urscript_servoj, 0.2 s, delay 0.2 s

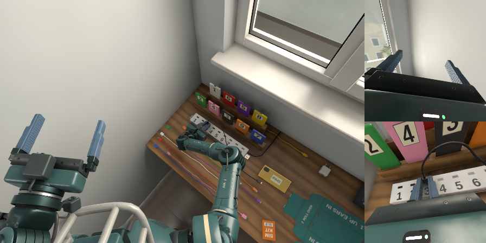R joints 68 25 -109 71 20 -83 -56, 597 -284 55, 57 -65 -51, -75 -66 0, 15. L joints 148 17 -63 98 -110 100 -122, 323 -1 802, 97 -20 -11, 22 95 21, 110. Torso joints 488. Base. Camera 120 -249 1142, 43 8 -90, -13 -98 -15
servoj([1.1819, 0.4284, -1.9075, 1.2442, 0.3432, -1.4527, -0.9740]) # right
rq_move(221) # right
servoj([2.5764, 0.2941, -1.0990, 1.7041, -1.9166, 1.7392, -2.1279]) # left
rq_move(0) # left
set_torso([0.488])
set_base([0.000, 0.000, 0.0000])

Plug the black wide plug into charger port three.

servoj([1.1846, 0.4329, -1.9051, 1.2484, 0.3472, -1.4477, -0.9792]) # right
rq_move(254) # right
servoj([2.5766, 0.2943, -1.0988, 1.7057, -1.9164, 1.7397, -2.1268]) # left
